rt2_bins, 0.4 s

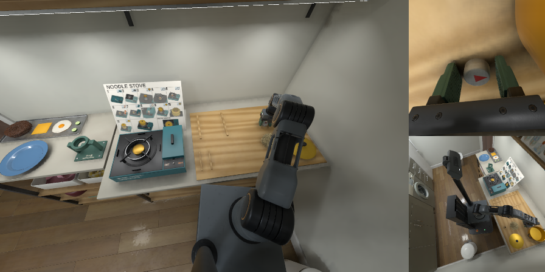R 616 -188 25, 0 0 -100, -1 -100 0, 52. Base. Camera 12 171 715, 57 4 -82, 7 -100 0

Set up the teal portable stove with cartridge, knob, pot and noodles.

0 128 128 127 128 128 128 223 128 128 128
